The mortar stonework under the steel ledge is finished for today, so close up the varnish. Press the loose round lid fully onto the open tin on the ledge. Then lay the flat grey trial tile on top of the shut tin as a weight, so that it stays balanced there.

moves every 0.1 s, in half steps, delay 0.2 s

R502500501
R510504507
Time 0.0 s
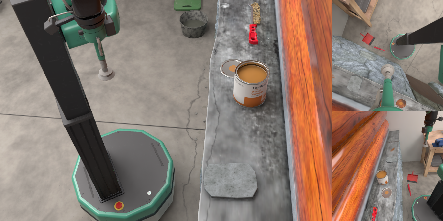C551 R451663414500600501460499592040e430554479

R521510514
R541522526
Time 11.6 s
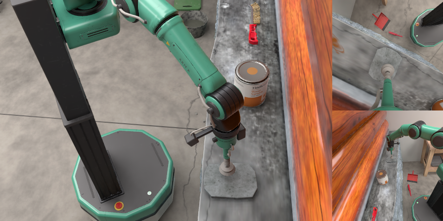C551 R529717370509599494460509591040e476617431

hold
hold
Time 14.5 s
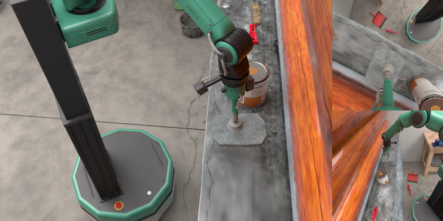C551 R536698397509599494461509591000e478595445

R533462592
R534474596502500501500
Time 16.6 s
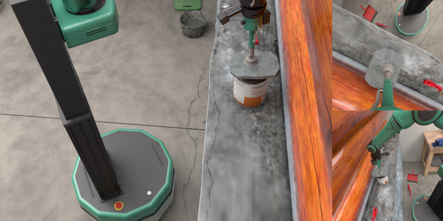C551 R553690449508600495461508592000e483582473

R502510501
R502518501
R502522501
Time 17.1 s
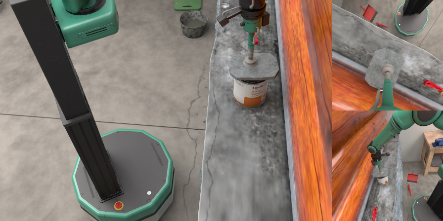C551 R553692449508600495461508592000e484583472

R504508499500500500530
hold
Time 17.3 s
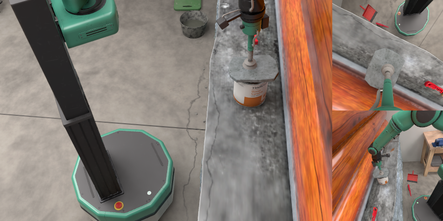C551 R553694449508600495461508592000e485584472

hold
hold
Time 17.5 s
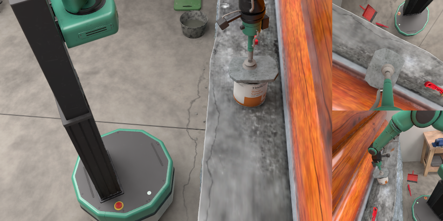C551 R553694449507600495461508592000e485584472

R496498499
R494484500
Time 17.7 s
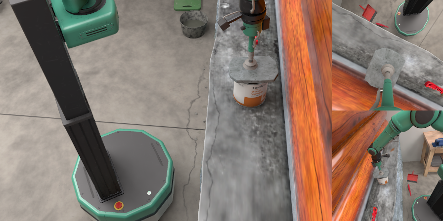C551 R554695449507600495461507592040e485584472

R492468500
R487444503
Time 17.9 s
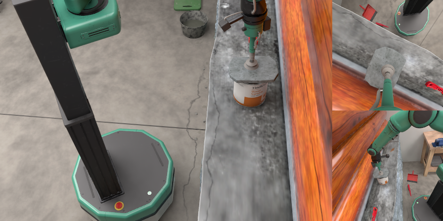C551 R554695449507600495461508592040e484584472

R478428504
R466422509
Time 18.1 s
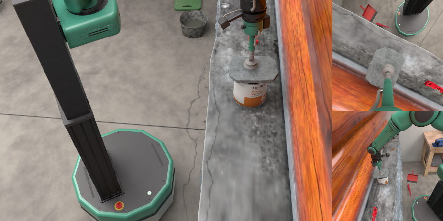C551 R553694449507600495461508592040e483582473

R455432514
R459448514
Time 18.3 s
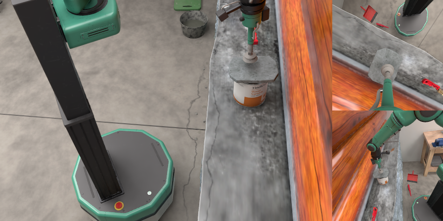C551 R552685449508600495461508592040e480578474

R468466510
R484484506
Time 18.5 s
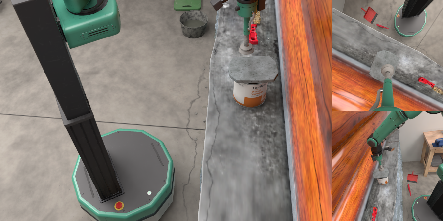C551 R548679450508600495461508592040e474572476

R496496501
hold
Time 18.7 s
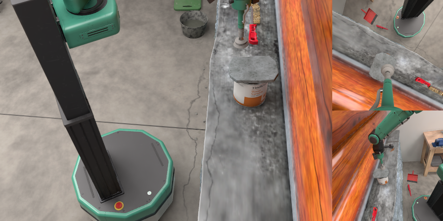C551 R544674452508600495461508592040e471569477

hold
R498498499
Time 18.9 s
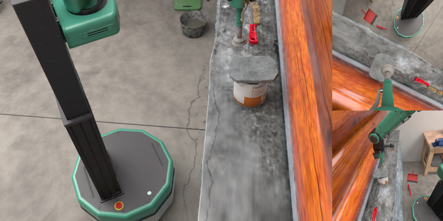C551 R543673452508600495461508592040e470569477

hold
hold
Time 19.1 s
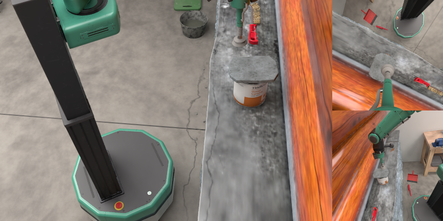C551 R543673452508600495461508592040e470569477

hold
hold
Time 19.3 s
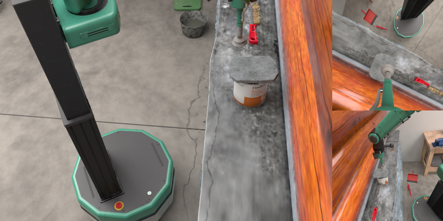C551 R543673452508600495461508592040e470569477

hold
hold
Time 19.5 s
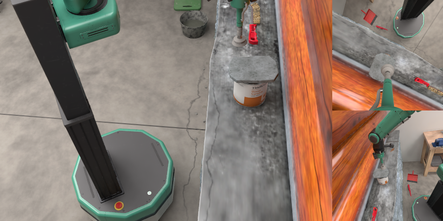C551 R543673452508600495461508592040e470569477

hold
hold
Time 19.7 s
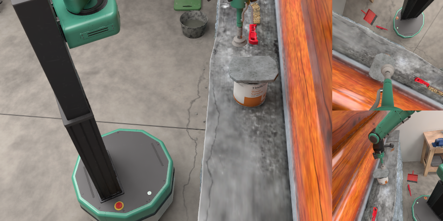C551 R543673452508600495461508592040e470569477

hold
hold
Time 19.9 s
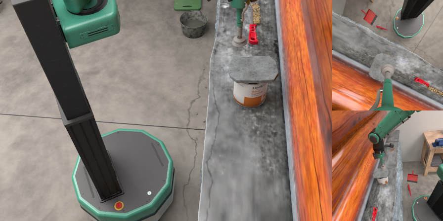C551 R543673452508600495461508592040e470569477

hold
hold
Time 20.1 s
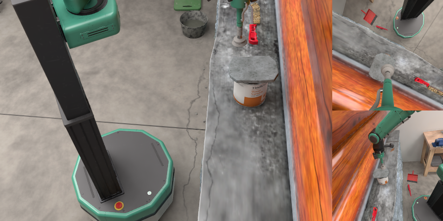C551 R543673452508600495461508592040e470569477

done
